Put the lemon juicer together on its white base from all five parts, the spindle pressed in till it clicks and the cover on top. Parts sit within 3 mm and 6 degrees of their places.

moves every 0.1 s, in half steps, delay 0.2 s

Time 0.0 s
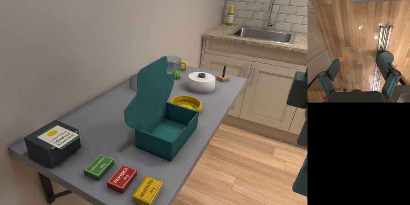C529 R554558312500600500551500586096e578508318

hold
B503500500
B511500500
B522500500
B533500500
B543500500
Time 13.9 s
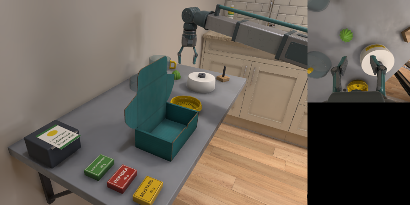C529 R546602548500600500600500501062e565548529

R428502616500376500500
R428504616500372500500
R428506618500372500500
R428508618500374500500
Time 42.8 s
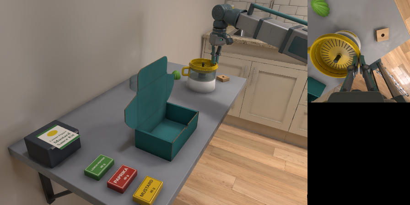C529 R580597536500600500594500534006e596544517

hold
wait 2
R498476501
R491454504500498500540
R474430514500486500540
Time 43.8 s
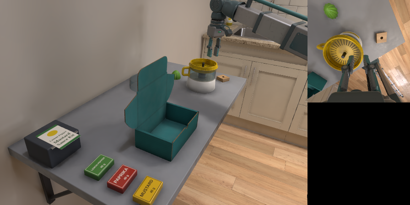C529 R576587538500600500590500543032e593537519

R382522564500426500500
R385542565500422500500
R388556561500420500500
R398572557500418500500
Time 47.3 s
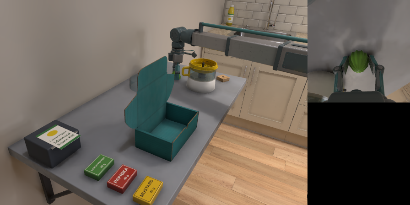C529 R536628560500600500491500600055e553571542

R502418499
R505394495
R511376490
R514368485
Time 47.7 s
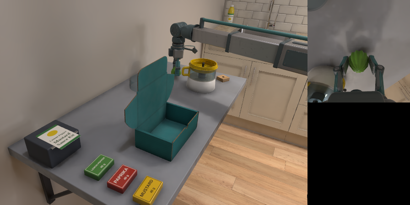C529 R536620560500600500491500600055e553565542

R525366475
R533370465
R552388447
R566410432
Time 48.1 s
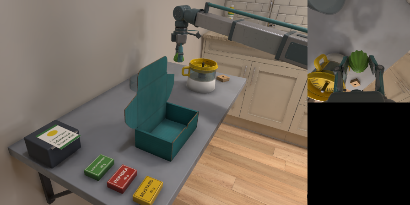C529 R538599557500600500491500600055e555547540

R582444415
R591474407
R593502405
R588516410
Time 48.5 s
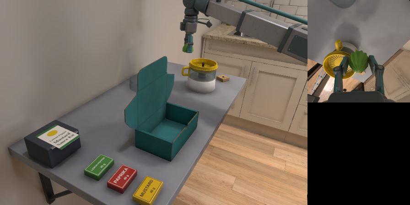C529 R549585546500600500491499600055e565534531

R569528428
R550534448
R528528470
hold
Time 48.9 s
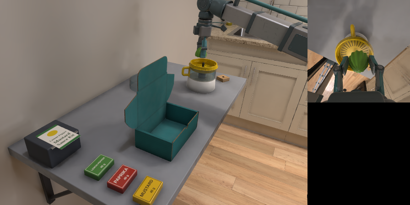C529 R562588533500600501491499600055e579535517

hold
hold
hold
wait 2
R500506500
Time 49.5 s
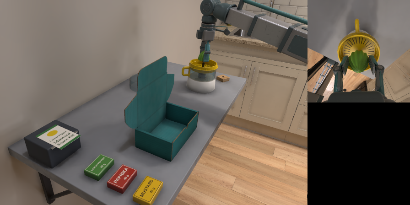C529 R565591530500600500491500600055e582539513

R500512500
R500514500
R500512500
R500512500
R500512500
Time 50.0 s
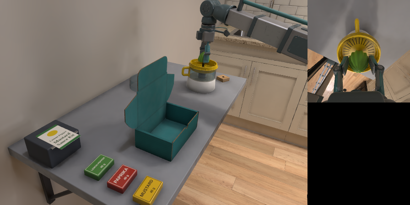C529 R565592530500600500491500600055e582540513

R500514500
R502514500
R502516500
R500520500
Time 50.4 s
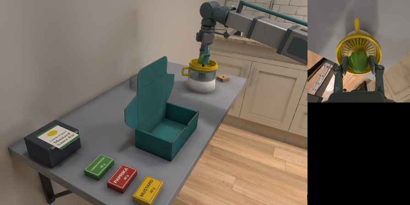C529 R565594530500600500491500600055e582541513

R500526500
R500528500
R500526500
R500518500
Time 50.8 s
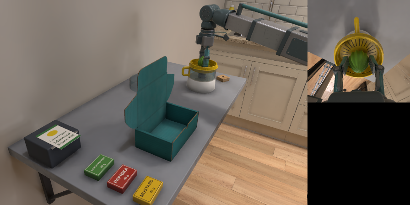C529 R565598530500600500491500600055e583545513

R500510500
hold
R500502500
hold
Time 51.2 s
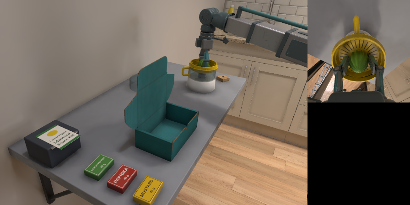C529 R565600530500600500491500600055e583547513

hold
R500502500500500500515
hold
hold
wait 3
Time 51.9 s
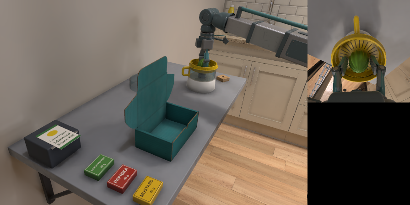C529 R565601530500600500491500600070e583547513

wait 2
R500476500
R500450500
R500416500
R496394499500500500476
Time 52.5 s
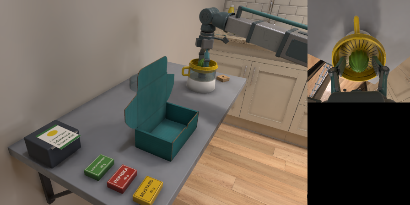C529 R565599530500600500491500600070e583547513

R473388500500502500500
R445400499
R408440496498504500500
R382484496498506500500
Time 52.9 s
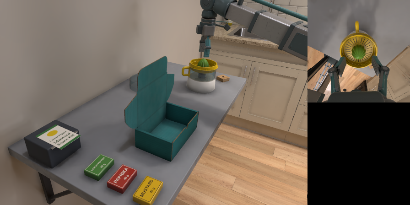C529 R563583530500600501491499600069e582534513

R367522496500508500500
R365542496500508500500
R365554496500508500500
R365556496500508502500
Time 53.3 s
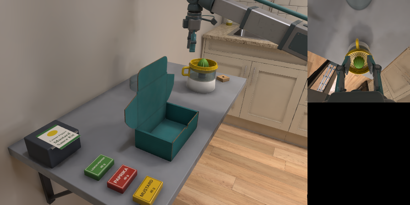C529 R545580530500600500494500600046e566528514

R365560496500508502500
R365560496500508502500
R366560494500508500500
R367560496500508500500
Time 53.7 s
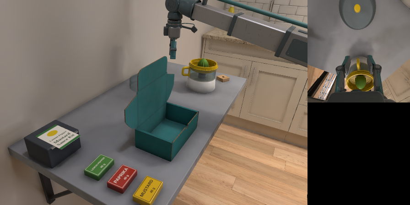C529 R524589529500600500499500600046e546535515

R373562496500508500500
R384562496500508502500
R412560497500506502500
R443556498500506502500
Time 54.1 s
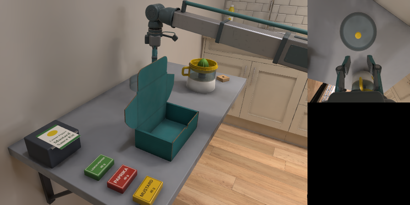C529 R503599528501600500504500600046e526544515

R473540500
hold
hold
hold
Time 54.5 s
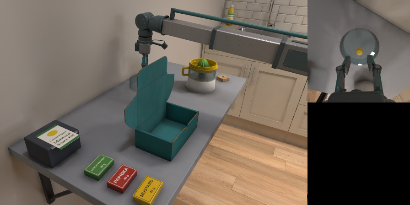C529 R493607528500600500507500600046e515552515

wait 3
R491514504
R484528506
R484540506
R491540504
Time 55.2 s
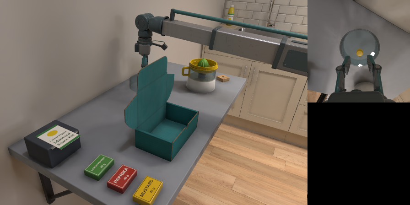C529 R493608528500600500507500600046e515553515

R498532501
R500520502
R500512502
hold
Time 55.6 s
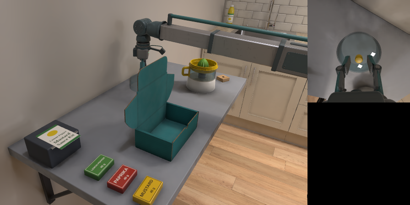C529 R491614529500600500507500600046e513558516

hold
R500500500500500500469
hold
hold
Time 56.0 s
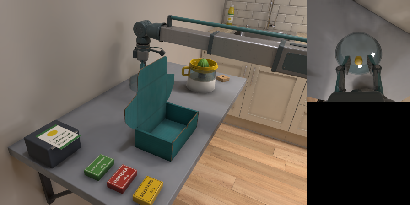C529 R491615529500600500507500600046e513559516

hold
hold
hold
hold
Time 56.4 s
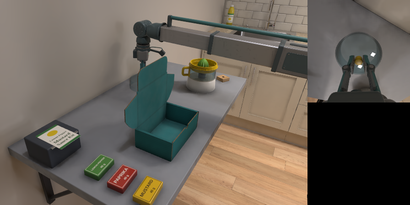C529 R491615529500600500507500600021e513559516

hold
R500478498
R504452499
R519422498
R537402501
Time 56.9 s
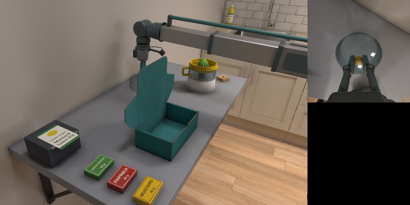C529 R491614529500600500507500600021e513559516

R562396501
R580394501
R597402501
R609408502
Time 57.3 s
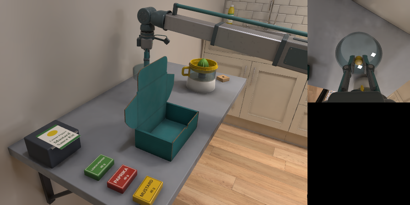C529 R497599529500600500507500600021e517547516

R615416501
R619424502
R623428501
R625434502
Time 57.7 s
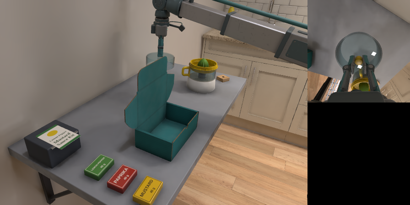C529 R514584529499600500507500600021e533534516

R627436502500500498500
R627440502
R631448501
R633456502
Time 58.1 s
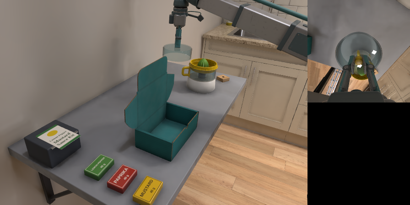C529 R534574530499600500507500600021e551524515

R631478501
R621498501
R590524501
R557538502
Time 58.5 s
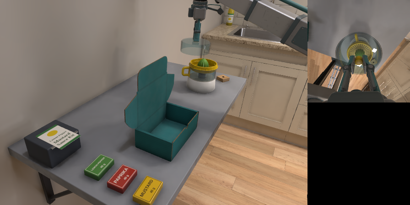C529 R558568530500600500507500600021e575519514

R527534500
hold
hold
hold
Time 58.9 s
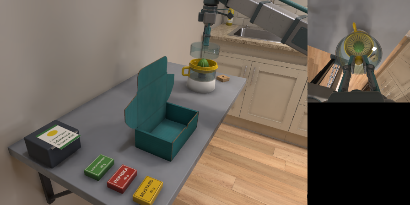C529 R565572530500600500507500600021e582522514

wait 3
R500512500
R500524500
R500534500
R500534500
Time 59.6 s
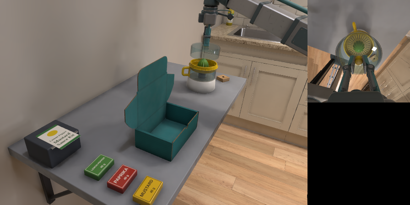C529 R565573530500600500507500600021e582524514

R500528500
R500522500
R500516500
R500514500
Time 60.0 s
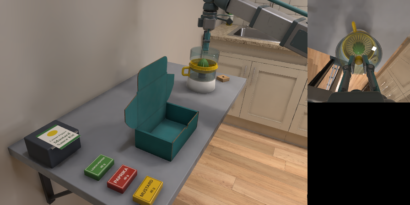C529 R565579530500600500507500600021e582529514

R500514500
R500514500
R500516500
R500516500
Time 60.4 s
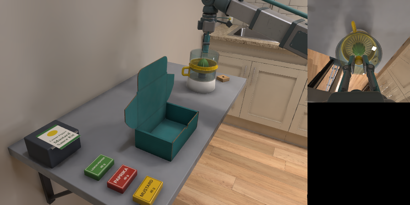C529 R565581530500600500507500600021e582531513

R500516500
R500512500
hold
hold
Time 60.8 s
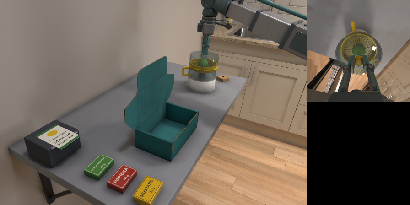C529 R565584530500600500507500600021e582533513

hold
R500502500500500500519
hold
hold
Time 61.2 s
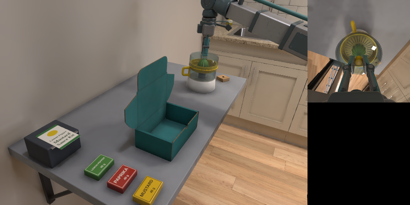C529 R565585530500600500507500600021e582533513

hold
hold
hold
hold
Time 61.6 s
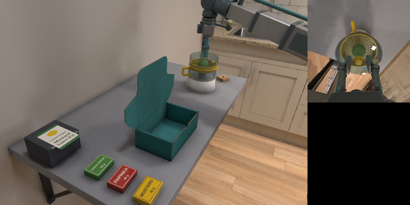C529 R565585530500600500507500600040e582534513

hold
R500470500500500500540
R502440499500500500540
R513404487500500500540
R527390474500500500540
R538404462500500500540
R541430459500500500536
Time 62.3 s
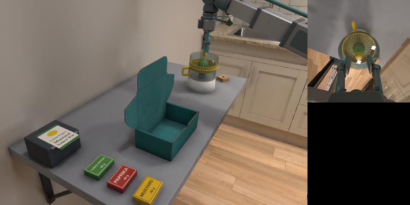C529 R565577530500600500507500600048e582527513

R532462469
R519482482
hold
hold
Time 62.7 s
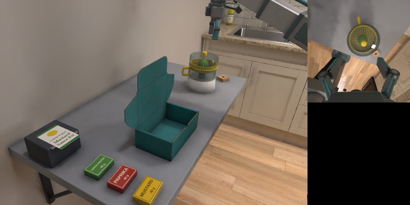C529 R572564524500600500507500600096e589516507

hold
hold
hold
hold
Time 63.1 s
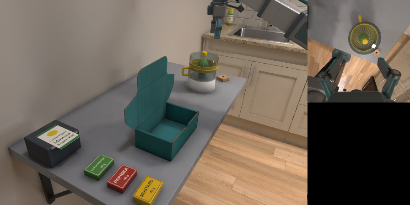C529 R572563523500600500507500600096e589516507

hold
hold
hold
hold
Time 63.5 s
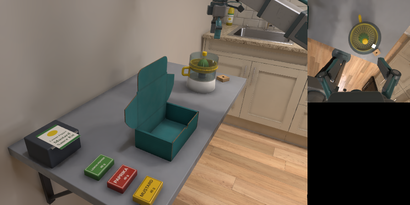C529 R572563523500600500507500600096e589516507

hold
hold
hold
hold
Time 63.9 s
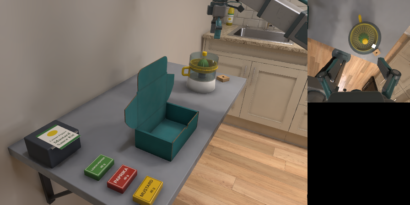C529 R572563523500600500507500600096e589516507

done
